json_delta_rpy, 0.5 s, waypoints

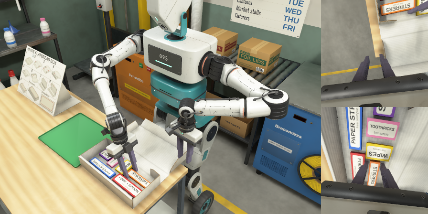R 494 112 839, 0 26 -97, -100 -1 0, 42. L 332 281 921, 0 0 -100, -2 -100 0, 35. Base. Camera 988 764 1784, -59 -55 -59, -68 74 -2

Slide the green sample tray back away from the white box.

{"right": {"position": {"x": -3.1, "y": -9.7, "z": 77.5}, "rotation": {"roll": 0.1, "pitch": -0.1, "yaw": 0.0}, "grip": 0.23}, "left": {"position": {"x": -0.3, "y": -0.1, "z": -0.5}}, "base": {"forward": -0.7, "left": 0.0, "turn_left": 0.0}}
